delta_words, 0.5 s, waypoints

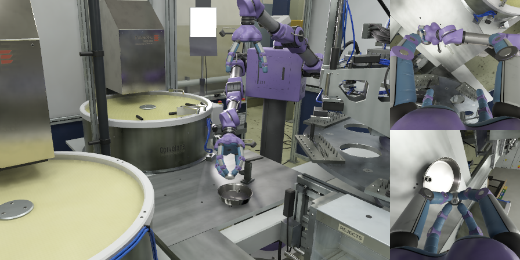R 150 621 1332, -4 67 -74, -68 -56 -47, 24, tips 0 -22 176, 24 -1 177, 1 22 176, -23 -1 176. L 228 200 1552, 0 100 0, -65 0 76, 195, tips 0 110 179, 110 0 179, 0 -110 179, -110 0 179. Camera 732, 0 31 95, 100 -1 0

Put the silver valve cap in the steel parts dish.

R right 6 down 35 away 12 tipaway 2 tipright 1 close 16t500509495i483502491m500485492r516501492 L right 0
